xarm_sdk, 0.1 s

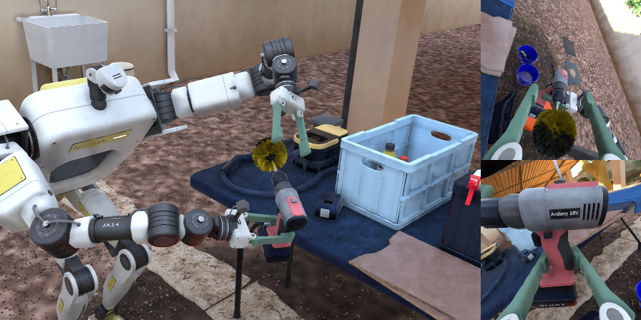R 855 160 140, 40 90 -19, 86 -44 -26, 43. L 789 241 344, 61 -53 -59, -23 -83 51, 96. Camera 1586 -753 849, -64 65 -40, 70 72 4
right.set_servo_cartesian([854.6, 160.3, 139.9, -126.1, -71.4, 10.7])
right.set_gripper_position(297)
left.set_servo_cartesian([788.9, 240.5, 343.7, 139.3, -39.2, 13.2])
left.set_gripper_position(660)

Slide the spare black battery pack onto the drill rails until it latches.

right.set_servo_cartesian([855.4, 175.7, 140.6, -135.4, -74.5, 19.6])
right.set_gripper_position(231)
left.set_servo_cartesian([786.6, 246.8, 332.0, 150.8, -41.5, 2.1])
